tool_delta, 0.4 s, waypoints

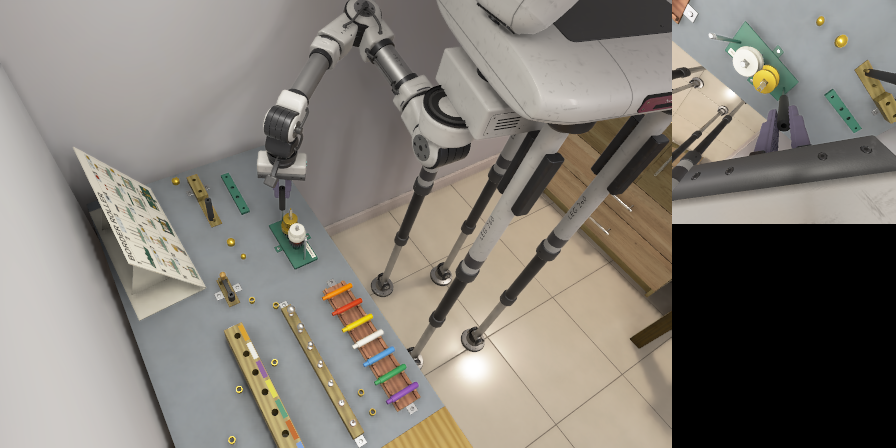R -47 911 752, 1 100 0, -100 1 -1, 15. Base. Camera 1056, 8 81 59, 100 -10 0

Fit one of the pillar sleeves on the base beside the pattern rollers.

R500500560500500500485 B500500500
